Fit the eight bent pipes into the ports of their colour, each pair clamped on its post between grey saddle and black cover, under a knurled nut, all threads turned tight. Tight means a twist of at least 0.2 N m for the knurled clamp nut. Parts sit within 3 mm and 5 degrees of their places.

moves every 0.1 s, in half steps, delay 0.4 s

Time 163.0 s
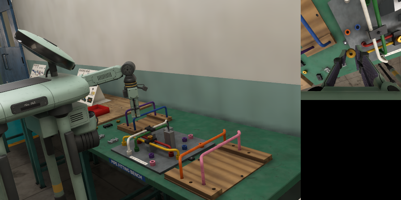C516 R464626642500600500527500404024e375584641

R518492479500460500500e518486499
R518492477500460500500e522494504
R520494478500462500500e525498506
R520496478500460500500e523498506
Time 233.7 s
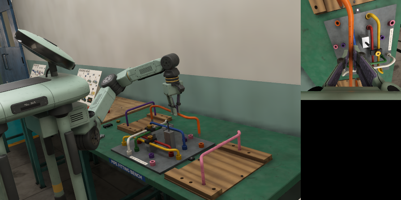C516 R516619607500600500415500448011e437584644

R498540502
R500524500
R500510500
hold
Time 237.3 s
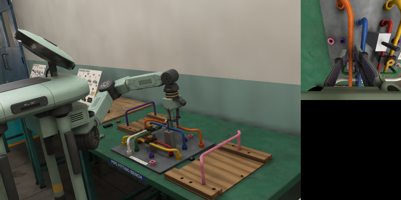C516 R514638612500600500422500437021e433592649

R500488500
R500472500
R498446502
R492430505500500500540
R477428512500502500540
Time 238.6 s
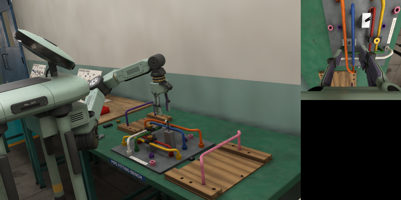C516 R499618621501600500420501440053e420586649

R398522558500508502500e380506475
R400522556500508502500e385502465
R400522556498508502500e391508460
R398522558500508502500e394506452
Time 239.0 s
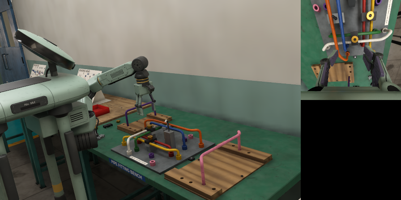C516 R475621633501600500416501446071e391590649

R400522558500506500500e404510449
R400522556500506502500e409504443
R398522558500508502500e417506440
R400520558500508502500e427500437
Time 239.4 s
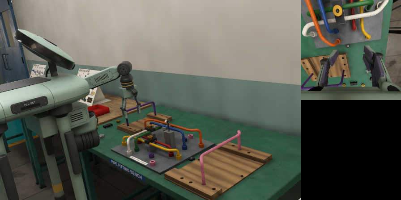C516 R457625643500600500413500450071e373591643

R398522558500508502500e435502439
R400522556500508502500e444510446
R400522556500508500500e452504445
R398524558500508500500e458506449
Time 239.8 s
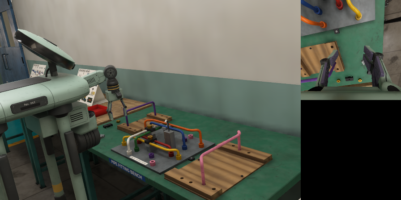C516 R436630655500600500411500455071e354593631

R398524558502506502500
R402530556502506502500e471514466
R404534555502508502500e477500466
R412540551502508502500e480512475
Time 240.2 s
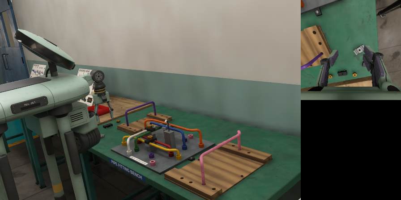C516 R414634666501600499408500460071e342595619

R421548546500508502500e483528487
R442554534e485532493
R463552521
R485538509502500500500
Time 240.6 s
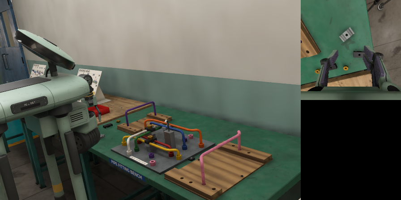C516 R394641677500600500406500465071e336597611

R496526504
R500512502
hold
hold
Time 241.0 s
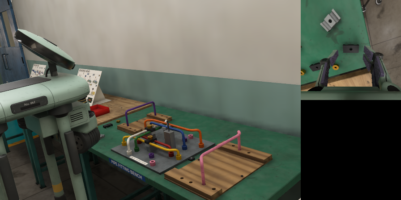C516 R383652683500600499405500468071e332604609

R502508500
R502518500
R502528502
R500532502
R500526502
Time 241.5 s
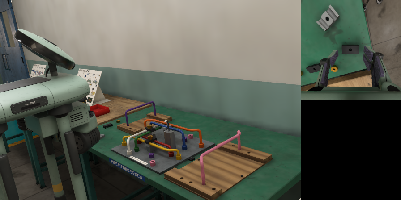C516 R383654683500600500405500468071e332605609

R500516500
R500508500
hold
R500500500
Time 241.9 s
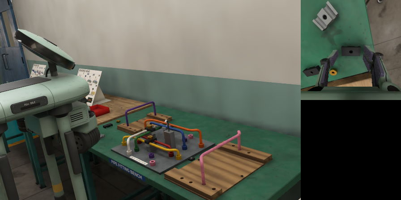C516 R383659684500600500405500468071e332608609

R500500500500500500460
R500500500500500500460
R500500500500500500460
R500500500500500500460
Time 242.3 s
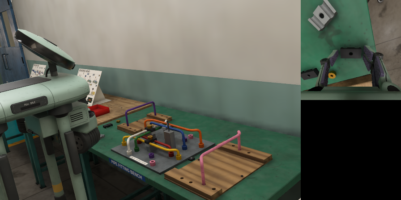C516 R383661684500600500405500468071e332608609

R500500500500500500460
R500500500500500500490
R500500500500500500490
R500500500500500500490
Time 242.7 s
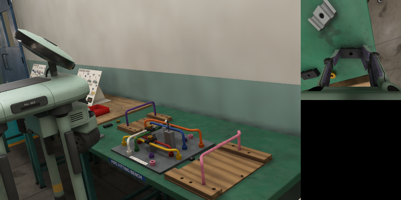C516 R383661684500600500405500468056e332608609

hold
hold
R502486500
R504470498
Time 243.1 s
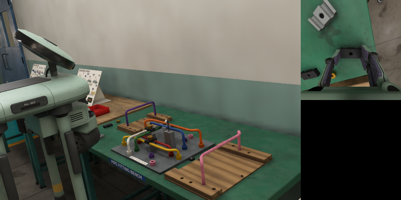C516 R383661684500600500405500468055e332608609

R519448489500498500500
R538436477500496500500
R566434465500496502500
R583444454500494500500
R594454447498492500500
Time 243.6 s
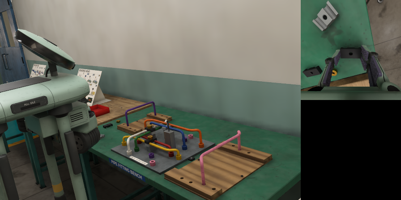C516 R383657683500600500405500467055e332607609

R596460445498492498500
R602464444498492498500
R600470444500492498500e538456525
R602472444500492500500e544458531
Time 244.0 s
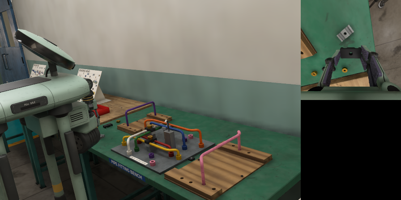C516 R397644676499600501407500464055e335599611

R602472444500492500500e548484549
R602472444498490498500e552496556
R602472444498490498500e561504564
R600472444500492498500e569494559
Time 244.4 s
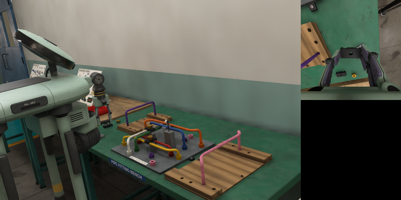C516 R418637664499600501409500458055e341591616

R602474442500492498500e579500562
R598474444500492500500e584492556
R600474446498492498500e594498555
R602470444500492498500e599482543
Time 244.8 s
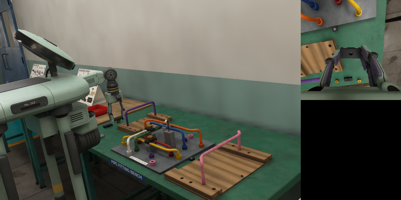C516 R440631653500600500412500452055e353588627

R602472442500492498500
R600474444500492500500e604472522
R600476444500492500500e612484522
R600480444500492498500e616500521
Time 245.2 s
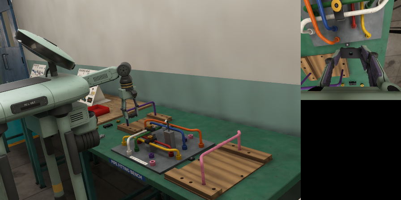C516 R461626642500600500415500447055e370586639

R602484442500492498500e617502515
R596496447500490498500e606494502
R587508451500490498500e596502499
R566526465e575526506
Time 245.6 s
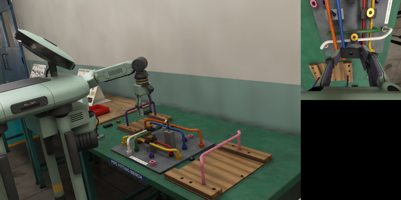C516 R482620631499600500418499442055e393581645

R542538477e549534510
R519538491
R506526498
hold
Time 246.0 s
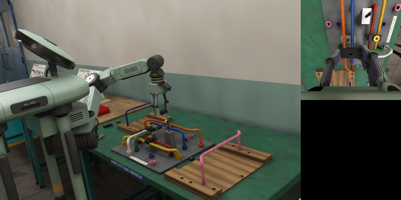C516 R501620620499600500422499437055e416580647

hold
R498500500
hold
hold
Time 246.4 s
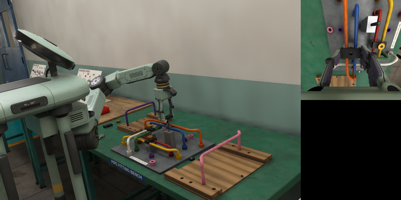C516 R505627618500600500422500437055e422586649

R500502502
R498506502
R498510500
R500512500
R500512500
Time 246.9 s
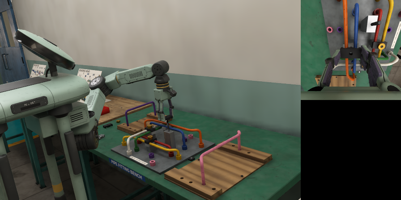C516 R504627618500600500422500437055e422586649

R500510500
R500510500
R500512500
R500514500
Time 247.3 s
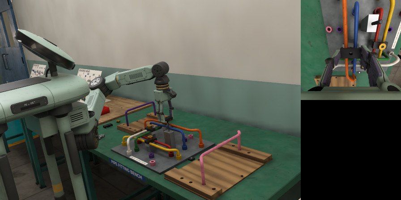C516 R504629618500600500422500437055e421587649

R500512500
R500512500
R500512500
R500512500
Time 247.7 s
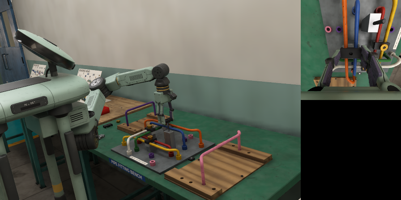C516 R504631618500600500422500437055e421588650

R500512500
R500510500
R500510500
R500508500
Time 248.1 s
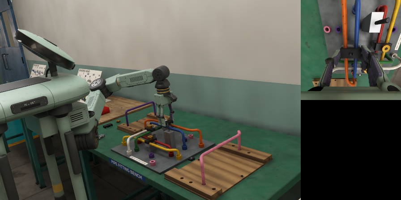C516 R504634618500600500422500437055e421589650

R500500500
hold
hold
hold
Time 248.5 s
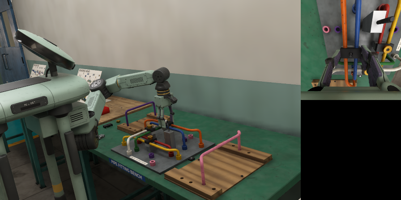C516 R504635618500600500422500437055e421590650

hold
hold
R500500500500500500510
hold
